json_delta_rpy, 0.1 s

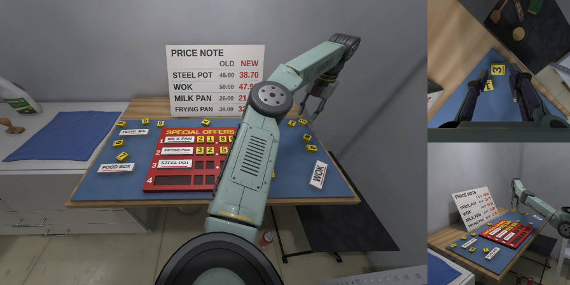R 814 -343 68, 0 -1 -100, -67 -74 0, 42. Base. Head 4 46. Camera 236 6 461, 69 5 -72, 8 -100 0

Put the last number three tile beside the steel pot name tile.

{"arm": {"position": {"x": -0.3, "y": 0.4, "z": -1.7}, "rotation": {"roll": 0.1, "pitch": 0.3, "yaw": 0.1}}}
